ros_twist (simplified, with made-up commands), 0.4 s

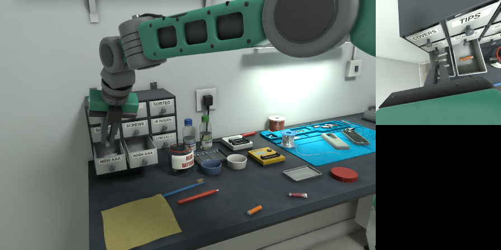R 245 779 155, 20 48 -86, 73 -66 -20, 9. Camera -270 285 407, 85 42 -32, 42 -90 -4

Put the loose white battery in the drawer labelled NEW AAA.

twist: {linear: {x: -0.001, y: 0.003, z: -0.001}, angular: {x: 0.01, y: 0.00, z: 0.01}}
gripper: {position: 0.000}
